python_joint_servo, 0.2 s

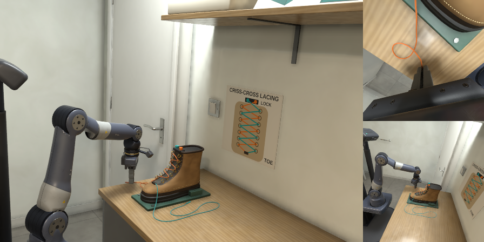R joints -20 21 82 0 77 54, 460 148 38, 2 0 -100, -56 -83 -1, 4. Torso joints 305. Base. Camera -205 -1167 642, 56 80 -21, 83 -56 6
arm.servo_j([-0.354, 0.359, 1.424, -0.002, 1.342, 0.944])
arm.gripper.move(0.004)
torso.move(0.305)
base.move(0.000, 0.000, 0.000)

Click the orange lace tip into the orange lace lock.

arm.servo_j([-0.399, 0.311, 1.359, -0.051, 1.391, 0.846])
arm.gripper.move(0.000)
base.move(0.000, 0.000, 0.001)
